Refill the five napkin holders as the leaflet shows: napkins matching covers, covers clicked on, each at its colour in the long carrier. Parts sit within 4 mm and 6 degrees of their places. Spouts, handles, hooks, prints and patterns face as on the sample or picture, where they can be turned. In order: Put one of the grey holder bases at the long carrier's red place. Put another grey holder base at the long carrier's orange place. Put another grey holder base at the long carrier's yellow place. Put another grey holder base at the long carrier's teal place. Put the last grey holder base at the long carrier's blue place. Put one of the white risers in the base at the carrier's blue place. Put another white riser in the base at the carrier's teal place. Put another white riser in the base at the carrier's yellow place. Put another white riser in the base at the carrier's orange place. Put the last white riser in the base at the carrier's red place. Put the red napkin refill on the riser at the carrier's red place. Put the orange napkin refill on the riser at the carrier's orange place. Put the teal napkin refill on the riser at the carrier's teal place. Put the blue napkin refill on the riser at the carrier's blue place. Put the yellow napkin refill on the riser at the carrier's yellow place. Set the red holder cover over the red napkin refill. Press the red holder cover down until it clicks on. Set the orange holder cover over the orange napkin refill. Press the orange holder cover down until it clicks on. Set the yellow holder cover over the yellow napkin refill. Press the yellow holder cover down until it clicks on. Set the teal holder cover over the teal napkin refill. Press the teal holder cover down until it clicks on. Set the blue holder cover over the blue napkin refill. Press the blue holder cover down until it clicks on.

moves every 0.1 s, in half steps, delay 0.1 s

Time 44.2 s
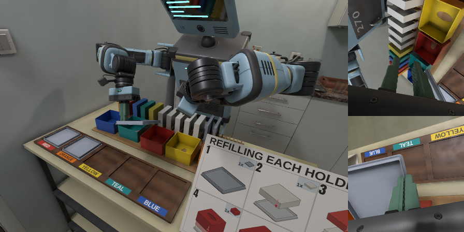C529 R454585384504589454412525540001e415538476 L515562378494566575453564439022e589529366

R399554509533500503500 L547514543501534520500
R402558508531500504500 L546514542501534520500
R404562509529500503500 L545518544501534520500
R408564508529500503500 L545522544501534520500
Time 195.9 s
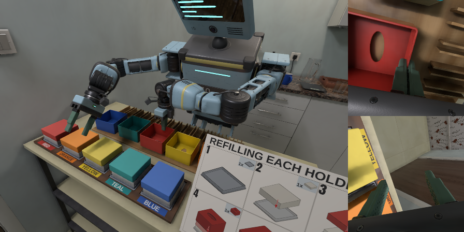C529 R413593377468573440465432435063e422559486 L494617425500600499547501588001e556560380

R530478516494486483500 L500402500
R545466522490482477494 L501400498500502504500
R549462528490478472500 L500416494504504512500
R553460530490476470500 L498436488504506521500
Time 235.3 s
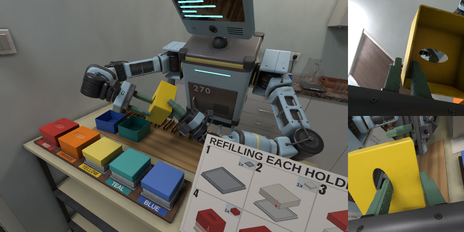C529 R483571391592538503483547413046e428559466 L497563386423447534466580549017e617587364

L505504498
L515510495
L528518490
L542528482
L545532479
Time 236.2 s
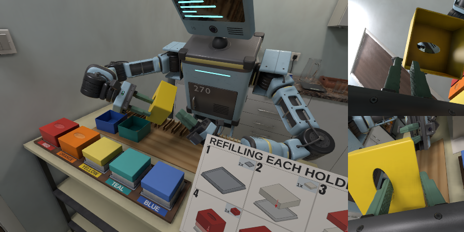C529 R482571391592539503483547414046e428559465 L508570382423447534466580549017e626586365

R457516483502498527500
R446518478501498535500
R442520479501498539500e509456473
R437520479501498541500
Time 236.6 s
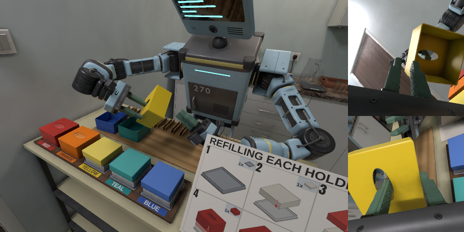C529 R474574388584555505476545414046e429554461 L508570382423447534466580549017e626586365

R435520478501496541500
R437524479503496540500
R437530479503498540500
R435534478501498539500
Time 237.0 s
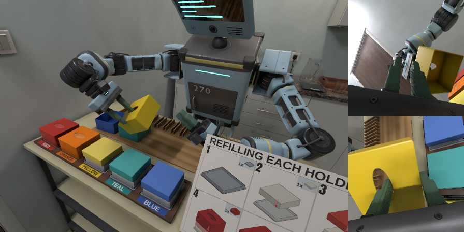C529 R460579383564577508466538414046e432546455 L508570382423447534466580549017e626586365

R435538478501496539500
R436538476501498541500
R436538476501498541500
R443538481501496539500
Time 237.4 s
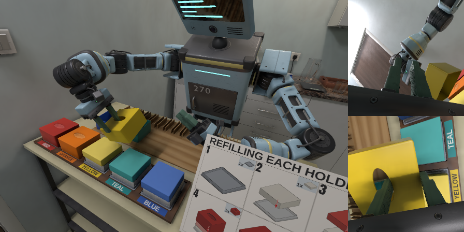C529 R446587379538592511458528414046e436543449 L508570382423447534466580549017e626586365

R454544486501496535500
R470542490501498529500
R484538496500500522500
R494526498500500515500
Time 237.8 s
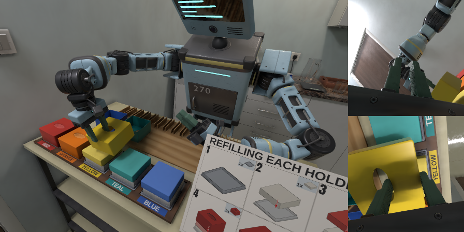C529 R436595376514598512454517413046e439542445 L508570382423447534466580549017e626586365

R499512502
hold
R500500500
hold
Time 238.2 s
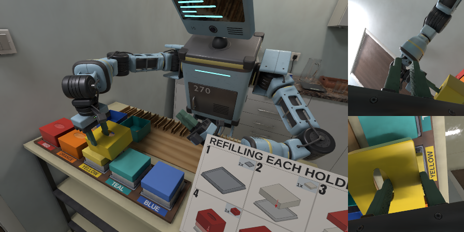C529 R435598376507599513453514413046e439543445 L508570382423447534466580549017e626586365

hold
R488498502495500502500
R474496505488500504500
R460494508483500506500
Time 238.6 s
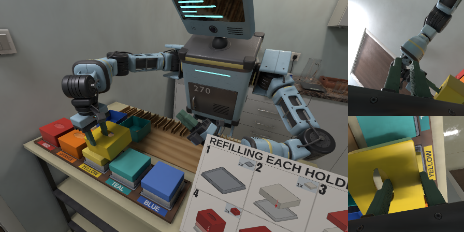C529 R434598376506599510453511413046e438543446 L508570382423447534466580549017e626586365

R458496509482502508500
R470498505486502507500
R487502501
R497510501
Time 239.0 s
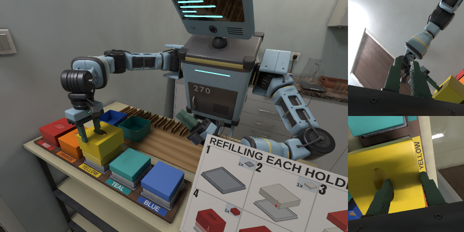C529 R426598377501600499452499412046e433543454 L508570382423447534466580549017e626586365

R500520500
R500524500
R500522500
R500522500
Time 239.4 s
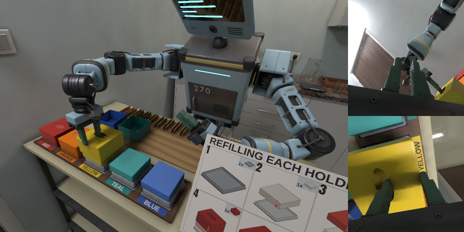C529 R426601377500600499452499412047e432544454 L508570382423447534466580549017e626586365

R502526501499498497500
R504526500
R502518501499498497500
hold
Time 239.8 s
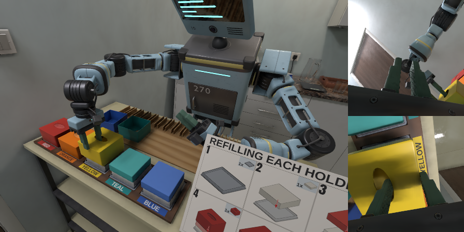C529 R426606377501600499453500412047e432547455 L508570382423447534466580549017e626586365

R500502500
hold
hold
hold
R504506501499500504500
